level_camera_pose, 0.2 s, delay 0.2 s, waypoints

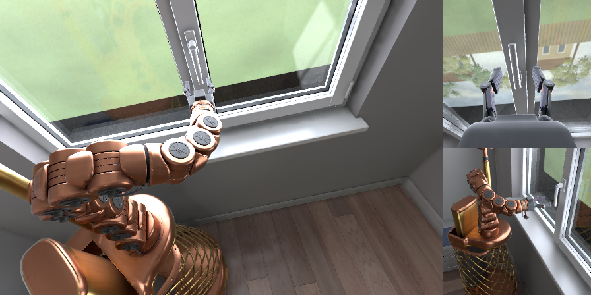R -134 424 603, -16 0 99, -98 -6 -16, 60. Camera 819, -10 79 61, 99 13 0
R467606401484500599402494484060

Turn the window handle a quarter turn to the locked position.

done
